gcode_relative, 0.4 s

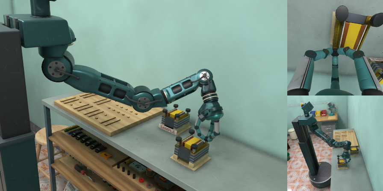R 546 -360 108, 1 0 -100, 26 97 0, 17, tips 0 -16 152, 14 8 151, -15 9 152. Base. Camera -315 -943 665, 61 71 -36, 77 -64 5

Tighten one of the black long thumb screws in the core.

G91 G1 X-0.1 Y0.3 Z-0.1 A-0.1 B0.2 C-20.8 S15.8
